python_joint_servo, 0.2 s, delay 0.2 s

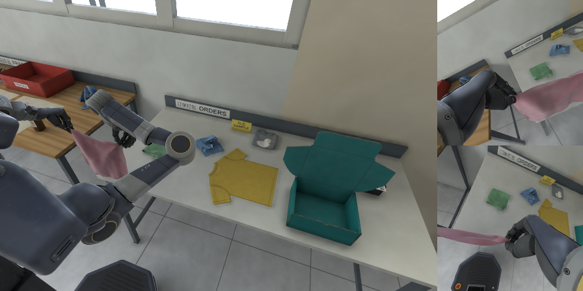R joints 24 108 -67 99 92 -102 97, 414 -19 309, -25 25 -94, 92 -24 -31, 0, tips 15 43 122, 21 55 124, 4 54 125, -12 51 122, -27 53 109. L joints 76 76 -46 125 81 -90 43, 412 249 309, 17 -26 -95, -99 -1 -17, 0, tips 15 -40 125, 22 -51 126, 4 -49 126, -12 -47 122, -28 -49 109. Torso joints 545. Base. Camera -116 -610 923, 71 23 -66, 33 -94 4
right.servo_j([0.418, 1.880, -1.173, 1.734, 1.600, -1.776, 1.689])
right.gripper.move(0.000)
right.move_thumb(0.015, 0.043, 0.122)
right.move_index(0.021, 0.055, 0.124)
right.move_middle(0.004, 0.054, 0.125)
right.move_ring(-0.012, 0.051, 0.122)
right.move_little(-0.027, 0.053, 0.109)
left.servo_j([1.334, 1.327, -0.799, 2.180, 1.406, -1.574, 0.757])
left.gripper.move(0.000)
left.move_thumb(0.015, -0.040, 0.125)
left.move_index(0.022, -0.051, 0.126)
left.move_middle(0.004, -0.049, 0.126)
left.move_ring(-0.012, -0.047, 0.122)
left.move_little(-0.028, -0.049, 0.109)
torso.move(0.545)
base.move(0.000, 0.000, 0.000)

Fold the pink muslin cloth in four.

right.servo_j([0.433, 1.816, -1.227, 1.864, 1.552, -1.732, 1.784])
right.move_thumb(0.015, 0.045, 0.122)
right.move_index(0.021, 0.052, 0.123)
left.servo_j([1.437, 1.185, -0.884, 2.293, 1.349, -1.545, 0.702])
left.move_thumb(0.016, -0.052, 0.122)
left.move_index(0.021, -0.043, 0.123)
left.move_middle(0.004, -0.044, 0.124)
